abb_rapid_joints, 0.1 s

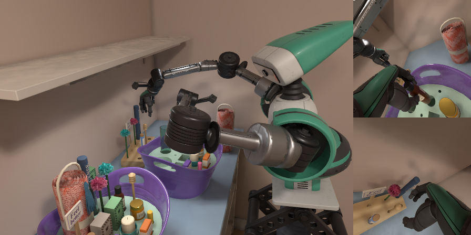R joints 124 26 -125 67 84 -72 81, 677 -235 224, 0 0 -100, 76 -65 0, 48, tips 15 15 125, 24 78 126, 6 78 126, -10 40 66, -22 39 60. L joints 116 32 -100 113 86 -41 30, 435 -92 229, 5 -15 -99, -50 85 -16, 25, tips 14 -25 124, 24 -65 126, 7 -65 125, -10 -43 56, -22 -41 51. Torso joints 250. Base. Camera 136 889 684, 30 -88 -37, -95 -32 -2
T_ROB_R: MoveAbsJ [123.6,25.8,-124.7,67.3,83.7,-71.6,80.9], vmax, fine, tool0;
T_ROB_R: g_MoveTo 47.7;
T_ROB_R: Set_thumb [15.0,15.1,124.8];
T_ROB_R: Set_index [24.1,77.6,125.7];
T_ROB_R: Set_middle [6.4,78.0,125.6];
T_ROB_R: Set_ring [-10.0,40.4,66.3];
T_ROB_R: Set_little [-21.6,38.7,60.0];
T_ROB_L: MoveAbsJ [116.0,31.7,-100.0,112.9,86.1,-40.9,29.6], vmax, fine, tool0;
T_ROB_L: g_MoveTo 24.7;
T_ROB_L: Set_thumb [14.4,-25.3,124.3];
T_ROB_L: Set_index [23.5,-64.9,125.8];
T_ROB_L: Set_middle [6.8,-65.3,125.0];
T_ROB_L: Set_ring [-10.2,-42.9,55.8];
T_ROB_L: Set_little [-21.6,-41.5,50.9];
Set_torso [250.3];
Set_base [0.0,0.0,0.0];

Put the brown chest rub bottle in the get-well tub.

T_ROB_R: MoveAbsJ [123.6,25.9,-124.7,67.4,83.6,-71.6,80.9], vmax, fine, tool0;
T_ROB_R: g_MoveTo 47.8;
T_ROB_R: Set_thumb [15.1,14.6,124.7];
T_ROB_R: Set_index [24.1,77.2,125.7];
T_ROB_R: Set_middle [6.4,78.5,125.5];
T_ROB_R: Set_little [-21.4,38.6,60.0];
T_ROB_L: MoveAbsJ [114.8,31.7,-100.9,113.3,83.7,-39.9,30.7], vmax, fine, tool0;
T_ROB_L: g_MoveTo 9.9;
T_ROB_L: Set_thumb [16.4,-42.9,119.3];
T_ROB_L: Set_index [21.8,-53.8,122.7];
T_ROB_L: Set_middle [6.6,-59.1,122.8];
T_ROB_L: Set_ring [-10.4,-43.2,55.4];
T_ROB_L: Set_little [-21.0,-41.0,51.6];
Set_base [0.1,0.1,0.0];
